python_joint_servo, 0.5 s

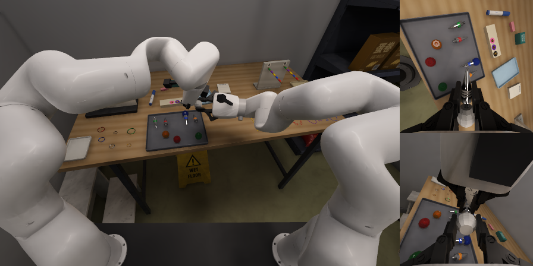R joints 50 13 -40 125 109 80 -167, 547 -13 179, 17 98 -3, 83 -13 54, 33. L joints 31 10 10 95 -29 70 133, 551 46 197, 37 25 -89, 93 -15 34, 19. Camera -24 -1 644, 66 0 -75, -1 -100 0
right.servo_j([0.871, 0.223, -0.703, 2.176, 1.896, 1.392, -2.916])
right.gripper.move(0.033)
left.servo_j([0.538, 0.179, 0.171, 1.653, -0.510, 1.225, 2.323])
left.gripper.move(0.019)

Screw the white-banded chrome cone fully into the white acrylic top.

right.servo_j([0.857, 0.218, -0.678, 2.174, 1.895, 1.377, -2.036])
right.gripper.move(0.000)
left.gripper.move(0.000)
